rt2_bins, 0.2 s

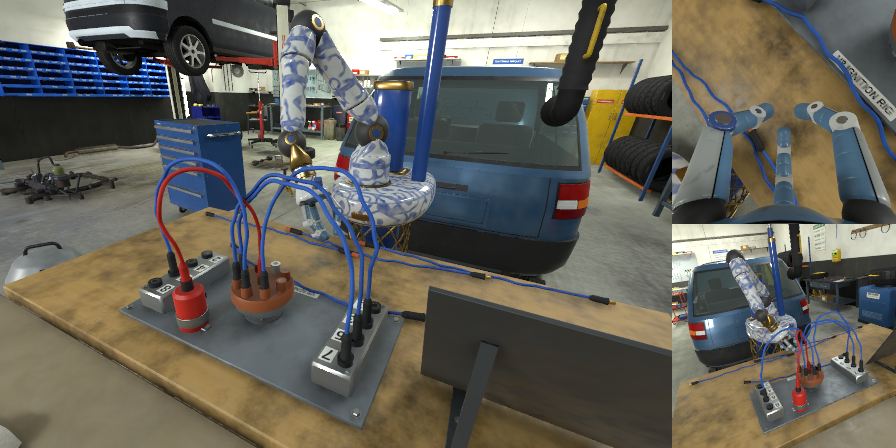R 410 15 103, 20 52 -83, 32 -84 -45, 28, tips 0 -22 147, 19 11 147, -19 11 147. Base. Camera 1044 318 432, -84 -37 -39, -42 91 3

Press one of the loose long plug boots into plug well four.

0 97 125 119 160 158 107 206 128 128 128 128 128 128 128 128 128 128 128 128
